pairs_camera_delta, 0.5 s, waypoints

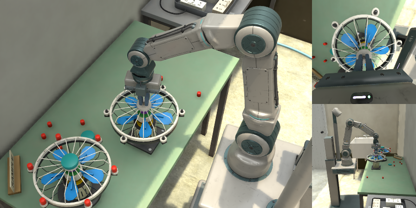R -41 -9 1288, 0 63 77, 98 14 -11, 9. Base. Camera 1199, 0 -64 -77

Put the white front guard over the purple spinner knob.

position x=+0 y=+3 z=+3 grip=+11 | base forward=+0 left=+0 turn_left=+0.0
